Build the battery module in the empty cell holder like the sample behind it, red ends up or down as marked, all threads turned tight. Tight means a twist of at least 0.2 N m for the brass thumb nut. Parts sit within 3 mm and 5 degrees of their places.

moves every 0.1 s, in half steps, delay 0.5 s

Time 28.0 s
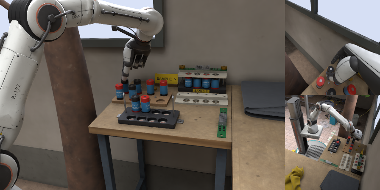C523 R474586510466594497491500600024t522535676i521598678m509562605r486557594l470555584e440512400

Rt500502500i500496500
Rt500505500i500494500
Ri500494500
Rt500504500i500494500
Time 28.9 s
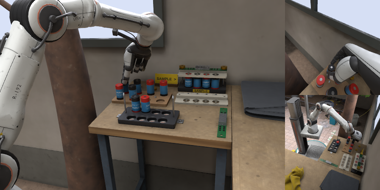C523 R474589510466594497491500600016t522540676i522592679m509562605r486557594l470555584e440512400

Rt502520494i503482494r500500496
R497494499m500500495r500500496l501501496
R499478498i503482494m500500495r500500496l501501496
R499456496r500501496
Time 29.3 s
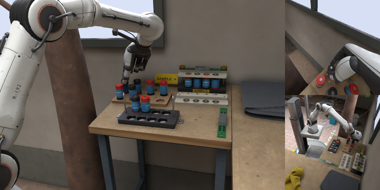C523 R474589510466594497491500600014t521540677i522589678m509562605r486557593l470555584e440512400

R504434488500504500500m500500496r500501496l500501497
R510424478500510500500m500500496r500501496l500501497
R521428461500512500500
R528440444500512500500m500500496r500501496l500501497
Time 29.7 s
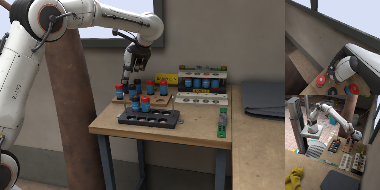C523 R474587510466594497491500600012t522542676i522588678m509562599r486557588l470556579e440512400

R535460434500512500500
R538472429500514500500m500501497r499502498l500501498
R541482425498514501500
R542486423498512501500m500502498r499502499l500501499
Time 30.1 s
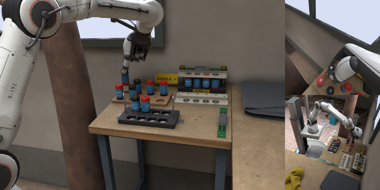C523 R476573505466594500497499600012t522542676i522588678m509562594r486558583l470558575e437508394

R540494424498512501500
R540498424497512499500
R540498424497512499500
R539498422498512501500
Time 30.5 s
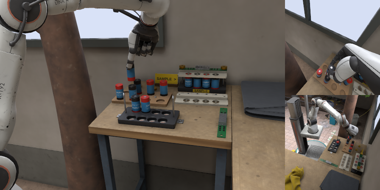C523 R485567490466594504508499600013t522542676i522588678m509563591r486559581l469559573e434503385

R540502424498512501500
R541508425497512499500
R535526434497512499500
R527544447497512499500
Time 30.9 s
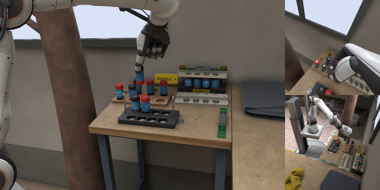C523 R495566474467594507518499598013t522542676i522588678m509564589r486560580l469560572e431500377

R513556470498512501500
R503560491500510500500
R498552501499504498500
R498536501
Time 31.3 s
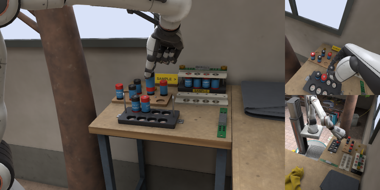C523 R504569459468594510528499596013t522542676i522588678m509564589r486560580l469560572e430499372

R497518499
hold
hold
R500496500
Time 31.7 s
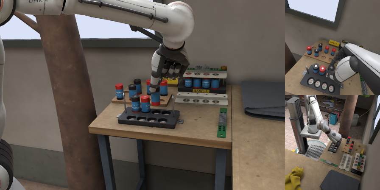C523 R506581455468594512534499594013t522542676i522588678m509564589r486560580l469560572e430499371

hold
R499500503
R497504503497500499500
R496506501
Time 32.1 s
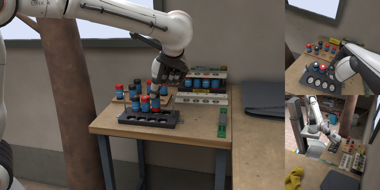C523 R506584455469594512534499594013t522542676i522588678m509564589r486560580l469560572e430499371

R498506501
R499508498
R499508498
R499506498
R497506499
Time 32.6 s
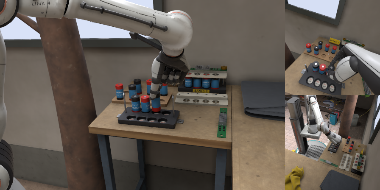C523 R506584456469595511534500594013t522542676i522588678m509564589r486560580l469560572e430499371

R497508499
R497506499
R500504500
R500502500
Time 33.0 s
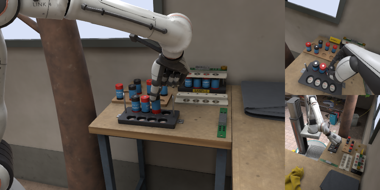C523 R506586456469595511534500594013t522542676i522588678m509564589r486560580l469560572e431499372

hold
hold
hold
hold
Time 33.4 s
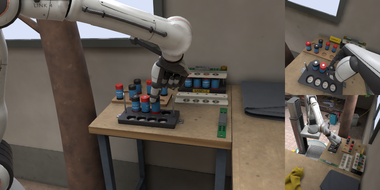C523 R506588456469595511534500594013t522542676i522588678m509564589r486560580l469560572e431499372

R497498499
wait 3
R498500501t501509498i501491498
Rt499500500i500499500
Rt500499500i500501500
R499498498t500499500i500501500
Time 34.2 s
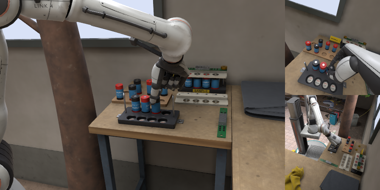C523 R506589456469595511534500594014t522541676i522589678m509564589r486560580l469560572e431499372

Rt500499500i500502500
Rt500498500i500503500
Rt500494500i500507500m500498504r500499502l501497503
Rt500495500m500497506r500497509l500498504
Rt500498500i499504500m500498511l501497508
Rm500499510r500499505l500500505
R498488501m500500504r500500503l501499503
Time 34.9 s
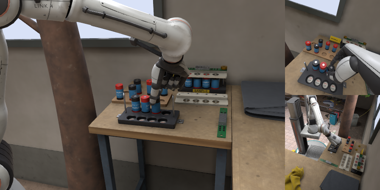C523 R506589456469595511534500594018t521539676i522592678m509564589r486560580l469560572e431499372

R498468501m500500503r500500503l501500502
R504456511504504505500m500500503l501500502
R510456530507512515500r500500503l501500502
R519468553509516522500m499501503r500500503l500500503
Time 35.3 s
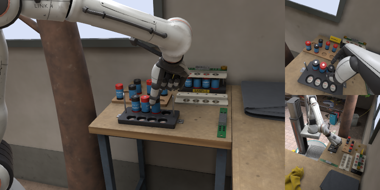C523 R506589456469595511534500594023t521535676i521598678m509561600r486557588l469556579e431499372

R523482570513518525500
R526496578515520527500
R524502580517520526500l501499501
R526504578519520525500
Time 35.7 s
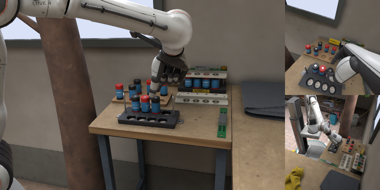C523 R506581459465593514538500593023t521535676i521598678m509560604r486557592l470556582e432500372

R524504574518522523500
R520508567517520520500
R515512558516518518500
R511518541513514513500
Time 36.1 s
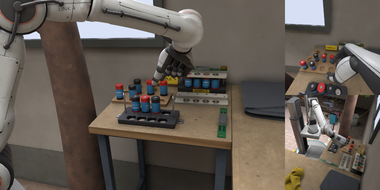C523 R511578476450582528550501587023t521535676i521598678m509561605r486557594l469556584e443505379

R506522523509510508500
R501520510506506504500
R499510503504504501500
hold
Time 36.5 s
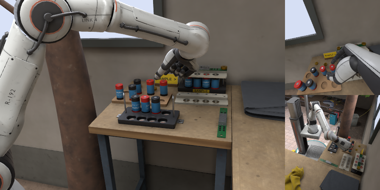C523 R515579492442569543560501580023t521535676i521598678m509561605r486557594l470555585e450510385

hold
hold
R497512499
R497526499
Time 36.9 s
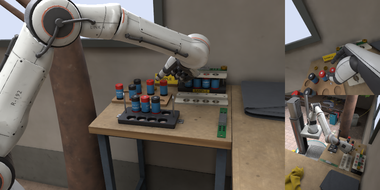C523 R516583496441564549564500577023t521535676i521598678m509561605r486557594l470555585e452512387

R497530499
R499524498
R499512498
hold
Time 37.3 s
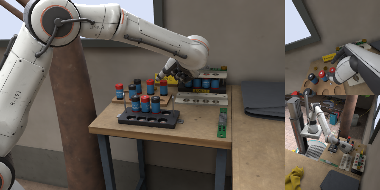C523 R516584496442564550564499577023t521535676i521598678m509561605r486557594l470555585e452512387

R497498499
hold
Rt500502500i500496499
Rt500504500i500493499
